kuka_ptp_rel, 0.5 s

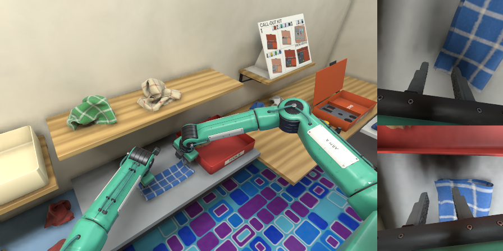R joints 103 18 -116 76 -91 61 -39, 753 -83 882, 34 0 -94, -93 -17 -34, 40. L joints 87 26 -91 79 72 -76 -25, 751 129 882, 33 0 -94, -93 -18 -33, 40. Torso joints 554. Base. Camera 183 281 1605, 64 -46 -61, -58 -81 -1

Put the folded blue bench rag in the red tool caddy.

R: PTP_REL {A1 1.16, A2 -0.06, A3 0.82, A4 0.93, A5 0.72, A6 1.51, A7 -17.44}
L: PTP_REL {A1 1.31, A2 -0.56, A3 0.27, A4 0.78, A5 1.02, A6 -1.74, A7 18.80}
SET_torso({t1 -13.3})
